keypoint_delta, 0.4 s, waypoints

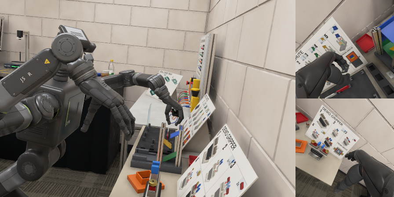R -83 228 653, 0 100 0, 99 0 -10, 96, tips 15 -12 123, 21 106 124, 4 106 125, -13 107 122, -28 104 102. L 166 380 1302, 2 100 1, -99 2 12, 20, tips 15 -29 124, 23 -64 125, 6 -64 125, -10 -40 66, -21 -40 60. Base. Camera 524, 2 20 98, 100 -10 0

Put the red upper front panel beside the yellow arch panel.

R499499501501501500501501500 L494572607492499499501500498t500500500i500500500m500500500r500500500l499500500 B500500500
